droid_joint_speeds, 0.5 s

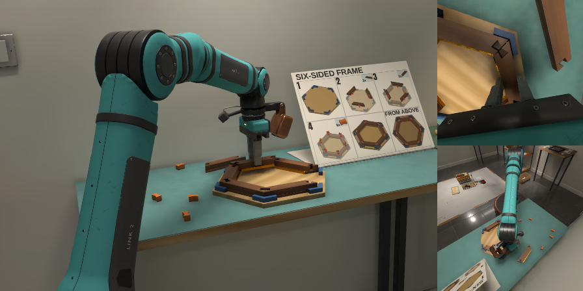R joints 30 21 85 0 74 47, 751 -399 42, 0 0 -100, 97 22 0, 29. Camera -580 -197 455, 96 -7 -26, -9 -99 -6

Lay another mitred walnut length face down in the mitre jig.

[0.00, 0.01, 0.01, 0.00, -0.01, 0.00, 0.60]
